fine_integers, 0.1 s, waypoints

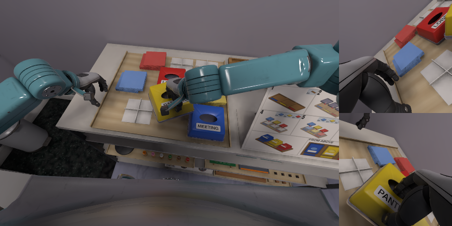R 408 -4 153, -1 0 -100, 93 37 -1, 39, tips 15 19 124, 21 73 125, 4 73 125. L 439 279 138, 0 0 -100, -100 5 0, 56, tips 15 -12 124, 21 -82 125, 4 -82 125. Base. Camera 123 3 564, 51 2 -86, 4 -100 0
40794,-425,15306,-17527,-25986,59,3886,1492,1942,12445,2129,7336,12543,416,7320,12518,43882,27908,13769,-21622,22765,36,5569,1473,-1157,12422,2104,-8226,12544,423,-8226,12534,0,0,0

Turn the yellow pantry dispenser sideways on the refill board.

40110,480,15259,-20520,-23763,-45,2388,1583,2461,12339,2115,7091,12450,415,7133,12432,43956,27878,13789,-21693,22716,19,5584,1486,-1122,12424,2100,-8179,12569,423,-8240,12538,-36,42,1
